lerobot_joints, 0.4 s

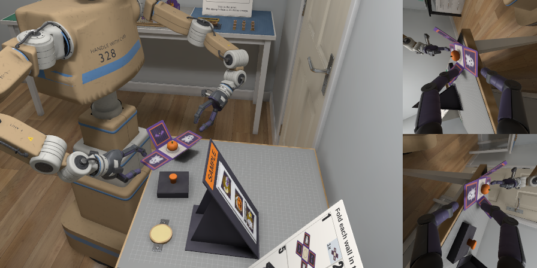R joints 81 82 -119 108 -10 32 48, 343 -286 33, 28 82 -50, 16 47 87, 43, tips 0 -30 146, 0 29 147. L joints 75 4 -87 34 -64 49 14, 433 -14 34, -28 -82 -50, 16 47 -87, 43, tips 0 30 146, 0 -29 146. Torso joints 443. Base. Camera 818 -936 727, -30 74 -59, 92 39 1
{"right_j1.pos": 81.1, "right_j2.pos": 81.9, "right_j3.pos": -118.8, "right_j4.pos": 108.2, "right_j5.pos": -10.0, "right_j6.pos": 31.5, "right_j7.pos": 48.5, "right_grip.pos": 34, "right_thumb_x.pos": 0.0, "right_thumb_y.pos": -30.5, "right_thumb_z.pos": 146.0, "right_index_x.pos": 0.0, "right_index_y.pos": 29.2, "right_index_z.pos": 146.5, "left_j1.pos": 75.4, "left_j2.pos": 3.9, "left_j3.pos": -87.5, "left_j4.pos": 33.6, "left_j5.pos": -64.0, "left_j6.pos": 49.0, "left_j7.pos": 14.2, "left_grip.pos": 34, "left_thumb_x.pos": 0.0, "left_thumb_y.pos": 29.6, "left_thumb_z.pos": 146.3, "left_index_x.pos": 0.0, "left_index_y.pos": -29.5, "left_index_z.pos": 146.4, "t1.pos": 443.4, "forward.pos": 0.0, "left.pos": 0.0, "turn_left.pos": 0.0}

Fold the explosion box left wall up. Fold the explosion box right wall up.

{"right_j1.pos": 81.1, "right_j2.pos": 81.7, "right_j3.pos": -118.7, "right_j4.pos": 108.5, "right_j5.pos": -10.0, "right_j6.pos": 31.1, "right_j7.pos": 48.7, "right_grip.pos": 34, "right_thumb_x.pos": 0.0, "right_thumb_y.pos": -30.4, "right_thumb_z.pos": 146.0, "right_index_x.pos": 0.0, "right_index_y.pos": 28.3, "right_index_z.pos": 146.4, "left_j1.pos": 75.0, "left_j2.pos": 4.9, "left_j3.pos": -85.3, "left_j4.pos": 35.3, "left_j5.pos": -65.2, "left_j6.pos": 46.9, "left_j7.pos": 13.9, "left_grip.pos": 34, "left_thumb_x.pos": 0.0, "left_thumb_y.pos": 29.9, "left_thumb_z.pos": 146.3, "left_index_x.pos": 0.0, "left_index_y.pos": -29.8, "left_index_z.pos": 146.5, "t1.pos": 443.4, "forward.pos": 0.1, "left.pos": 0.1, "turn_left.pos": 0.0}
